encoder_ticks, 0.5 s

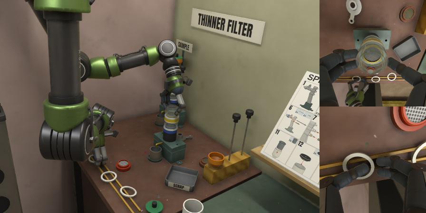R joints -54 -15 93 24 -49 138, 241 49 9, -1 -7 -100, -9 -99 7, 14, tips 0 -16 130, 12 15 130, -12 15 131. L joints -22 17 89 38 -91 113, 526 -32 201, 0 0 -100, -8 -100 0, 48, tips 0 33 131, 12 -33 132, -12 -33 133. Torso joints 774. Base. Camera -112 -847 695, 52 74 -42, 83 -56 5
1432,1874,3110,2320,1496,3619,14,0,-16,130,12,15,130,-12,15,131,1798,2242,3056,2480,1007,3334,48,0,33,131,12,-33,132,-12,-33,133,774,0,0,2048

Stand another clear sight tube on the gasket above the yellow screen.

1432,1874,3110,2320,1496,3619,4,0,-11,130,12,10,130,-12,10,131,1800,2241,3057,2481,1007,3333,47,0,33,132,12,-33,133,-12,-33,134,774,0,0,2048
